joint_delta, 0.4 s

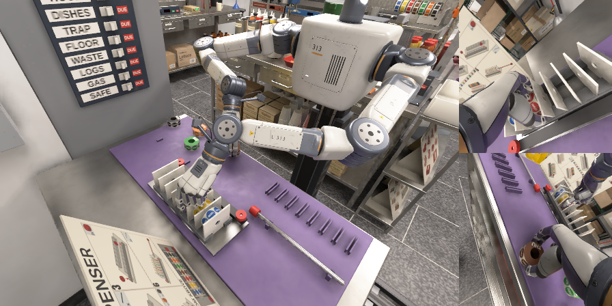R joints 66 56 -85 127 48 -55 39, 448 -123 36, 0 0 -100, 77 64 0, 53, tips 15 11 125, 24 79 126, 7 79 125, -10 41 65, -21 39 59. L joints 72 6 -71 61 37 -73 53, 716 -2 70, -1 2 -100, -100 1 1, 46, tips 15 -5 124, 15 -88 126, 6 -43 73, -10 -40 63, -22 -40 58. Torso joints 722. Base. Camera 930 323 568, -55 -53 -65, -71 70 4

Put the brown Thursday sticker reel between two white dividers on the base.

R547501537504579455523484t501515498i499493499m500492498r500500496l501501496 L522517527558506455525501t500500500i500500500m500500501r500500503l500500502 B500500500
